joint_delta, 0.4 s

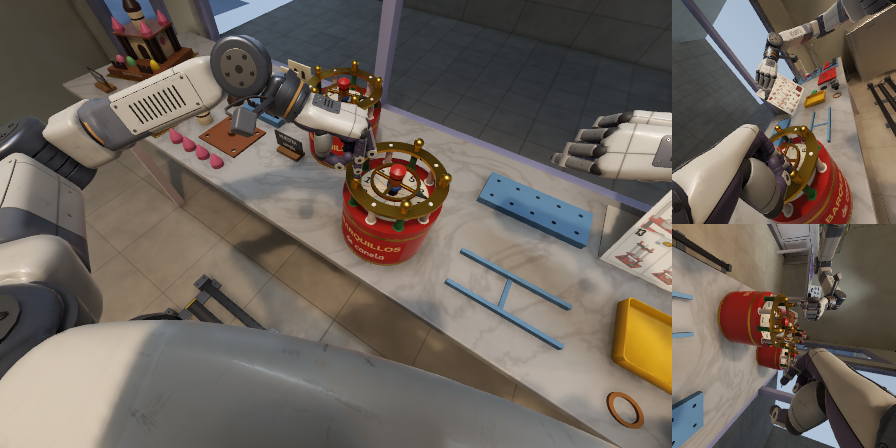R joints 81 84 -70 122 116 -44 -87, 500 -256 272, 75 13 -64, -17 98 0, 19, tips 15 23 124, 16 71 126, 7 44 74, -10 40 66, -22 39 60. L joints 70 55 -62 119 108 -55 -21, 434 68 223, -3 -32 -95, -18 93 -31, 0, tips 22 -44 80, 17 -48 125, 6 -44 74, -10 -40 67, -22 -39 60. Torso joints 633. Camera 114 18 551, 53 14 -84, 26 -97 0

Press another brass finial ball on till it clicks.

R502499501499500498501499t500500500i500500500m500500500r500500500l500501500 L516492503498503481517500t500500500i500500500m500500500r500500500l500500501 T499
